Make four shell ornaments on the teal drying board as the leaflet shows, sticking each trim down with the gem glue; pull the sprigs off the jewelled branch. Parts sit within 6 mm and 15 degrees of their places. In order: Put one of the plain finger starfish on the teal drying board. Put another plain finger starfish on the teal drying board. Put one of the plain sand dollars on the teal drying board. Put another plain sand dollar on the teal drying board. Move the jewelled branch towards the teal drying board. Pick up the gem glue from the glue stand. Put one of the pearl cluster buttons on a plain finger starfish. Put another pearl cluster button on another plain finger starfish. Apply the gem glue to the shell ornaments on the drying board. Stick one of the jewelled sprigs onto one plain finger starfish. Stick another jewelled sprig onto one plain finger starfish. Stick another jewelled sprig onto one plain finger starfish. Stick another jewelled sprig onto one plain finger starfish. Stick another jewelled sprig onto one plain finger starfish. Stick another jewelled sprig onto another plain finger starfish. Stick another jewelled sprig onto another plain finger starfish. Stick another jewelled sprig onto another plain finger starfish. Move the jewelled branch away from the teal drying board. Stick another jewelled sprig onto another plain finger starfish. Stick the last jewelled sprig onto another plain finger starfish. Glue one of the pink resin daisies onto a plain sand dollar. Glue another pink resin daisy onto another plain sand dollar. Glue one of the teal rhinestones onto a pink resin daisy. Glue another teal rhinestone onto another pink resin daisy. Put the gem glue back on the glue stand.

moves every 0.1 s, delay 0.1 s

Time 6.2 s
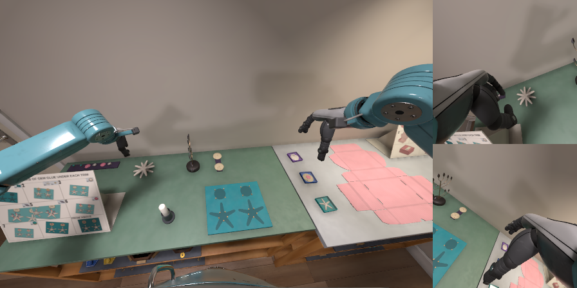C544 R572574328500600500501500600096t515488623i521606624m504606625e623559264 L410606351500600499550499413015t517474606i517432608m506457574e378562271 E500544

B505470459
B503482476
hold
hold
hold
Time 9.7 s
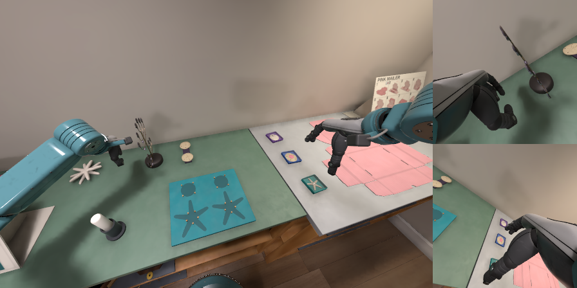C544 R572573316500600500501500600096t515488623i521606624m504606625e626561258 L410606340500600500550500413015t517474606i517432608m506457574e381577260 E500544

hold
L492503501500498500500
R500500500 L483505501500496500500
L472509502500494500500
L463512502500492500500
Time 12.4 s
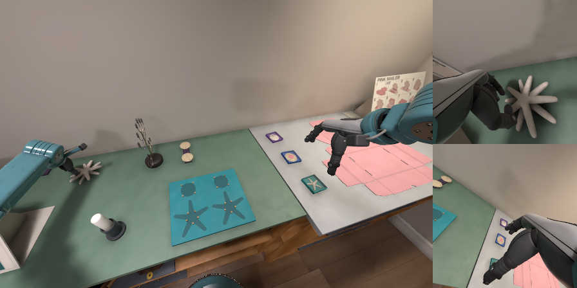C544 R572574316500600500501500600096t515488623i521606624m504606625e626561258 L345632344500600500588500452015t517474606i517432608m506457574e381576260 E500544

L500501495
L501501497
L501501498
L500501499
hold
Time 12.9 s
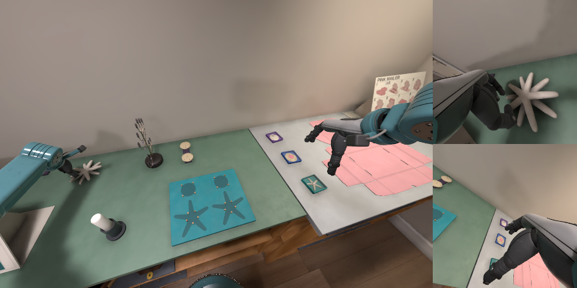C544 R572574316500600500501500600096t515488623i521606624m504606625e626561258 L344633342500600500588500452015t517474606i517432608m506457574e380577258 E500544

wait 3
L500501500
L500504500
L500506500
L500506500
L500505500
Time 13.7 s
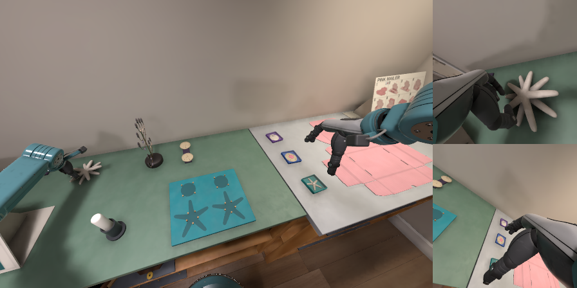C544 R572574316500600500501500600096t515488623i521606624m504606625e626561258 L344634342500600500588500452015t517474606i517432608m506457574e380577258 E500544

L500505500
L500506500
L500506500
L500505500
L500505501
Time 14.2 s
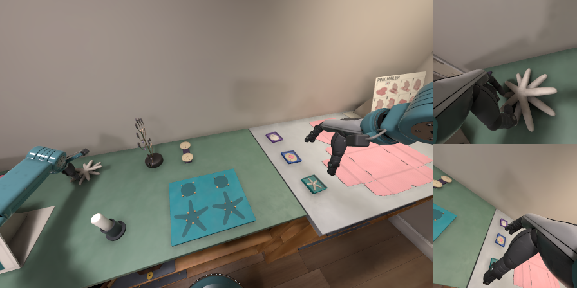C544 R572574316500600500501500600096t515488623i521606624m504606625e626561258 L345637342500600500588500452015t517474606i517432608m506457574e381578259 E500544

L500505501
L500505500
L500505500
L500506500
L500505500
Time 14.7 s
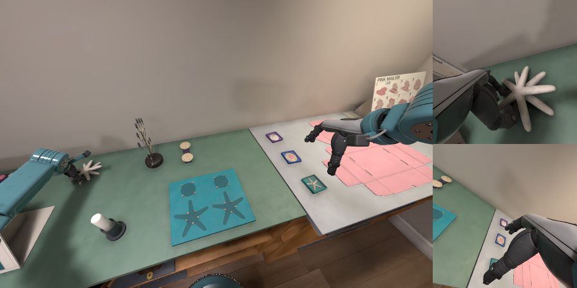C544 R572573316500600500501500600096t515488623i521606624m504606625e626561258 L345640342500600500588500452015t517474606i517432608m506457574e382579259 E500544

L500505500
L500506500
L500500500
Li499499501
hold
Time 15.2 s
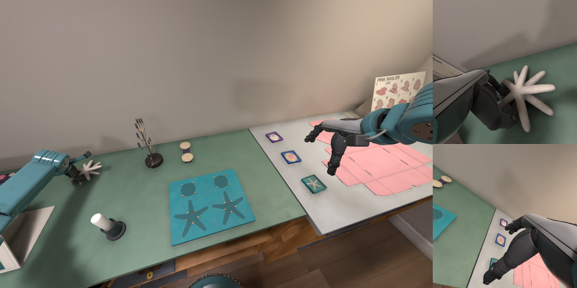C544 R572574316500600500501500600096t515488623i521606624m504606625e626561258 L344641342500600500588500452015t517474606i517432608m506457574e383580260 E500544

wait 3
L500500499t500496500i500503500
Lt500495500i500505500
hold
Li500505500
Lt500498500i500505500
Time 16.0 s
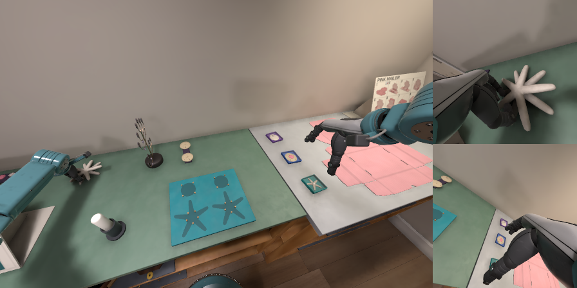C544 R572573316500600500501500600096t515488623i521606624m504606625e626561258 L344641342500600500588500452009t517470606i518436608m506457574e382579259 E500544

hold
Lt501498500i501505500
Lt501497500i501505500
Lt500498500i500501500
L500501500t500499498i500502498
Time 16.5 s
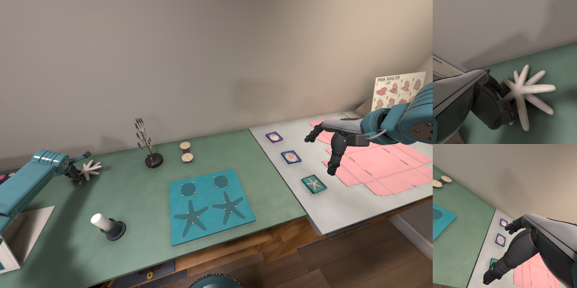C544 R572573316500600500501500600096t515488623i521606624m504606625e626561258 L344641342500600500588500452003t518468607i519442608m506457574e382579259 E500544

Lt500495497i501505496m500500497
L500502500t501492496i502508495
Lm500500497
L500501500t501492497i501509496m500500497
L500502501m500500497
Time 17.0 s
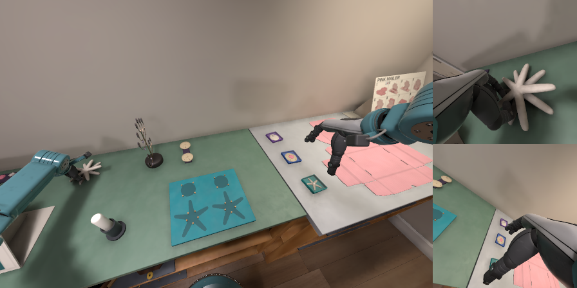C544 R572574316500600500501500600096t515488623i521606624m504606625e626561258 L344641342500600500588500452002t518466605i519442607m506457571e383580260 E500544

Lm500500497
L500502500m500500497
hold
L500502500500500500500m500500497
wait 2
L500498500m500499498
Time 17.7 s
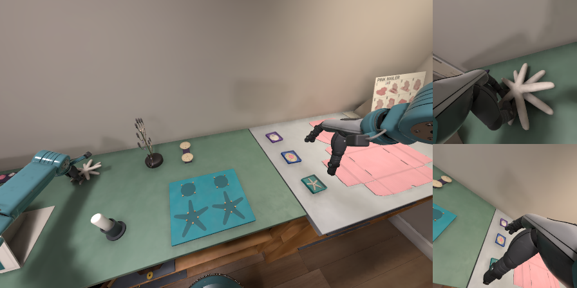C544 R572574316500600500501500600096t515488623i521606624m504606625e626561258 L344641342500600500588500452002t518466606i518443607m506457565e383580260 E500544

L500495500
L500492500
L502489499
L508487497500501500500
L517486495500503500500
